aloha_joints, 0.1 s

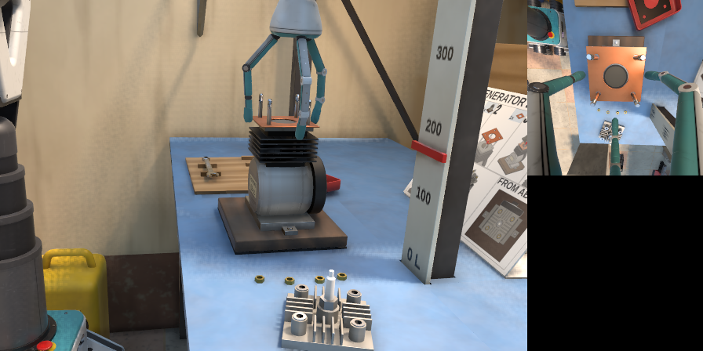R joints 98 48 -86 83 -86 96 -122, 591 -228 972, -1 5 -100, 92 -39 -3, 128, tips 0 -71 199, 61 35 199, -61 35 200. Torso joints 309. Camera 443 -1052 1121, 13 95 -29, 99 -12 5
[1.706, 0.839, -1.501, 1.444, -1.497, 1.676, -2.122, 0.73, 0.000, -0.071, 0.199, 0.061, 0.035, 0.199, -0.061, 0.035, 0.200, 0.309]

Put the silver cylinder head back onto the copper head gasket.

[1.754, 0.822, -1.492, 1.438, -1.496, 1.730, -2.109, 0.73, 0.000, -0.071, 0.199, 0.061, 0.036, 0.200, -0.061, 0.035, 0.200, 0.309]
